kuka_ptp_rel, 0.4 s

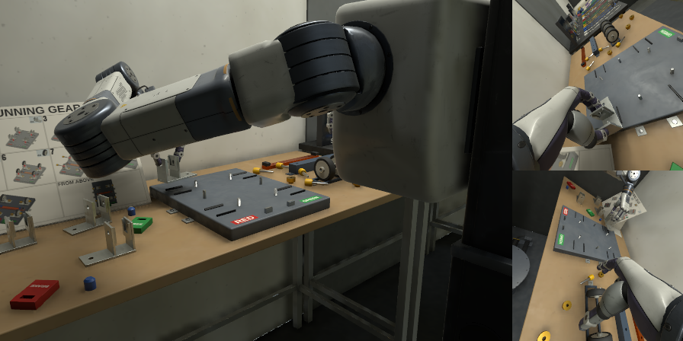R joints 54 88 -48 125 109 -63 -29, 404 -292 992, 1 -1 -100, 47 88 0, 96, tips 15 -12 123, 24 105 124, 6 106 125, -10 40 66, -21 39 60. L joints 68 37 -55 75 95 -81 -48, 617 174 944, -1 0 -100, -18 98 0, 36, tips 15 -21 124, 24 -71 125, 7 -72 126, -10 -42 56, -22 -42 51. Torso joints 658. Base. Camera -288 601 1164, 76 -60 -25, -62 -78 -2

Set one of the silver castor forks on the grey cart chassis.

R: PTP_REL {A1 0.01, A2 -0.04, A3 0.01, A4 0.00, A5 -0.04, A6 -0.03, A7 0.05}
L: PTP_REL {A1 1.09, A2 -4.46, A3 -0.70, A4 -6.35, A5 1.00, A6 -3.17, A7 -7.94}
L: GRIP(21.4)
